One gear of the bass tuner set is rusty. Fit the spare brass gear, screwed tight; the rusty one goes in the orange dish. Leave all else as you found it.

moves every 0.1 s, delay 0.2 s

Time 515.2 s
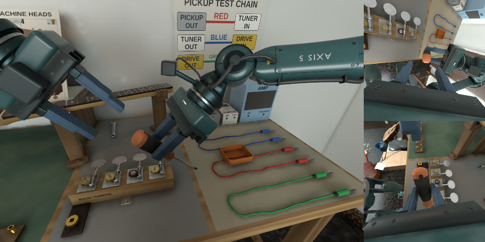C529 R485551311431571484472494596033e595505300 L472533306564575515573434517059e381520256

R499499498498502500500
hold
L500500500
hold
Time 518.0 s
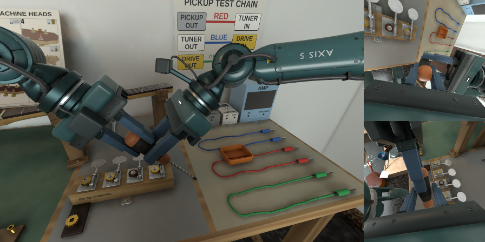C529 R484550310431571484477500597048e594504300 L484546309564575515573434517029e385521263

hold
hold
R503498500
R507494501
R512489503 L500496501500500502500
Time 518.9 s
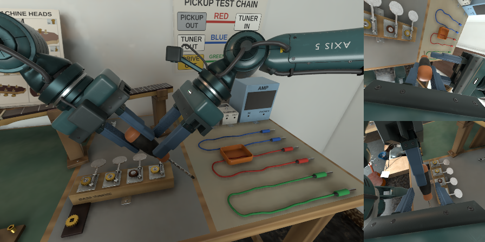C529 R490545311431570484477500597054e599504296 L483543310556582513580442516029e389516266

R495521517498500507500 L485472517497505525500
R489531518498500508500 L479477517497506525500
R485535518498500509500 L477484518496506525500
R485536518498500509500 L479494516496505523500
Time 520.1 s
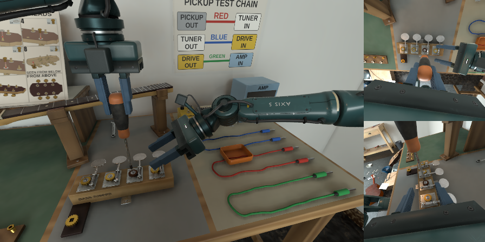C529 R481568326416550481477500597054e596528309 L469535322499600499600501505029e414500276

L500500500
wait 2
L500503501
L500505501500500499500
L500507501
L500506500
L500507500
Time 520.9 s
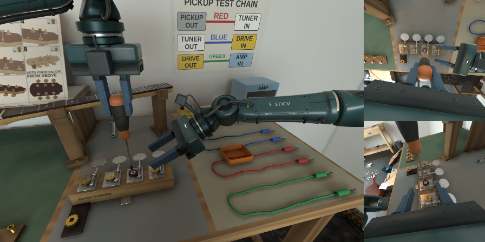C529 R481568326416550481477500597054e596528309 L469536322500600499600500505029e413502276

L500506500
L500505500
hold
hold
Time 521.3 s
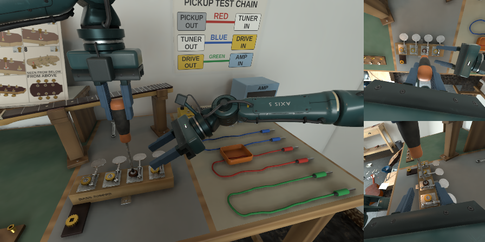C529 R481568326416550481477500597054e596528310 L469538322500600500600500505029e412502276

L500505501500486500500
L500504501500471500500
L500504501499456500500e502491494
L500504501499446500500e503488492
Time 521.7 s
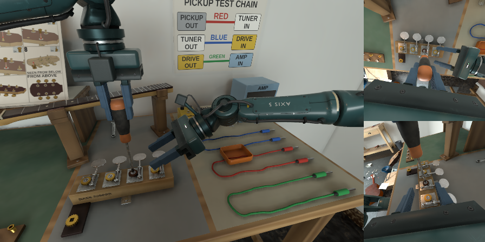C529 R481568326416550481477500597054e596528310 L469538322500600500597500524029e413501276

L500504501500442500500e504487492
L501504501500441500500e504487492
L500504501499440500500e505487492
L500504501499441500500e506488492
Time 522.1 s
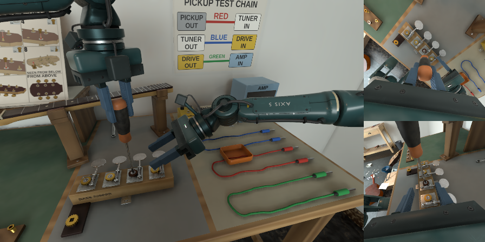C529 R481568326416550481477500597054e596528310 L469538323501600500551500586029e414496272

L500505501499440500500e507487491
L500505500500441500500e508487491
L500505500500440500500e509487490
L500505500499441500500e510487491
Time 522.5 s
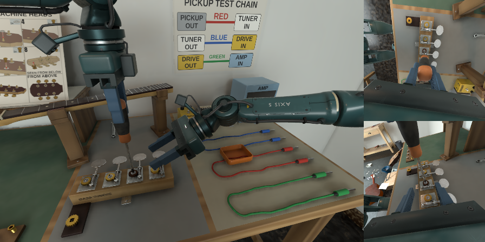C529 R481568326416550481477500597054e596528310 L469538323501600501470499595029e417490269

R500500501 L500505501499441500500e512487491
L500505500499441500500e513487491
L499505500499440500500e514488490
L499505500499441500500e513490491
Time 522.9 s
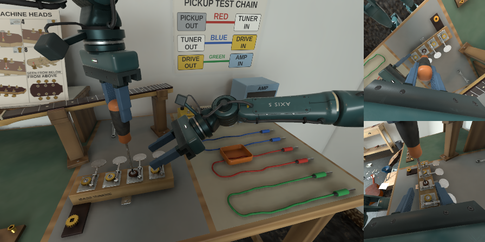C529 R481568326416550481477500597054e596528310 L469538323500600501409500541029e422485264

Re499497500 L500505500499441500500e507495496
L500505499499441500500e502499500
L500505499499440500500e499501501
L500505499499441500500e499502502
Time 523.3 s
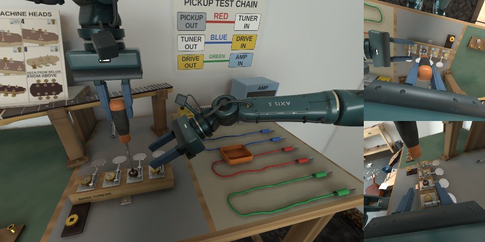C529 R481568326416550481477499597054e596527309 L468537323500600501409500459029e425482262

L500505500499440500500e500500501
L500505500499440499500e500500501
L500505500499441500500e499502502
L500505499499441500500e504499498
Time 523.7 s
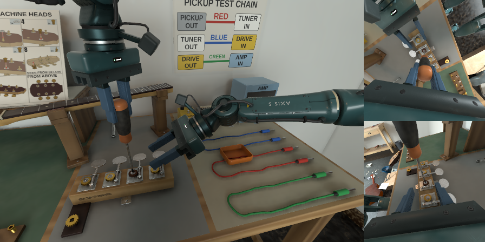C529 R481568326416550481477500597054e596527310 L468538323500600500469500405029e425482262

L500505499499441500500
L500505499500442500500
L501505500499449500500
L500506500499460500500
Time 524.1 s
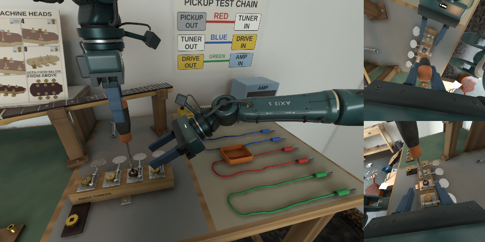C529 R481568326416550481477500597054e596527309 L468537322500600500549500413029e429479259

L500506500499477500500
hold
L500506500499498501500
hold
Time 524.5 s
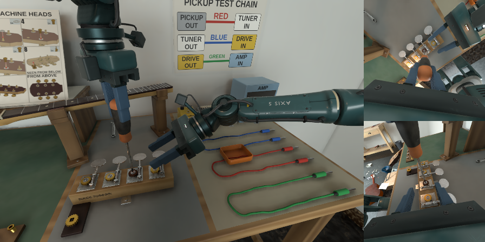C529 R481568326416550481477500597054e596527309 L468537323500600500577500437029e432477258

hold
L500500500
L500496501499503500500
L500492501500514500500
